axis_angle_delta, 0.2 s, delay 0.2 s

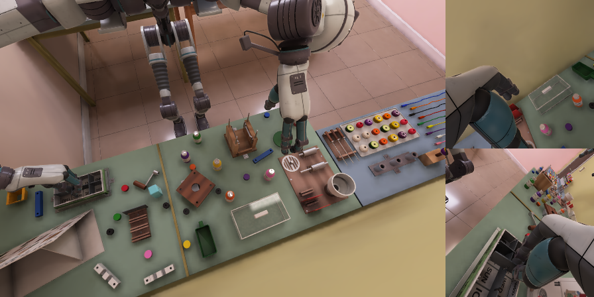R 647 -453 67, 19 1 -98, -6 100 0, 0, tips 22 49 153, 31 66 155, 6 67 154. L 723 238 301, 0 0 -100, -100 0 0, 119, tips 22 14 152, 30 -130 154, 6 -130 154. Base. Camera 957 14 767, -41 12 -91, 27 96 0

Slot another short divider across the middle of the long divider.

right position: 0.1 0.0 1.2; rotation: -0.08 1.00 0.02 10.8; gripper: 0.0; thumb: 0.2 1.6 -0.6; index: -0.1 -1.1 -0.5; middle: 0.0 -0.6 -0.3
left position: 0.1 0.0 -0.1
base: 0.0 0.0 0.0
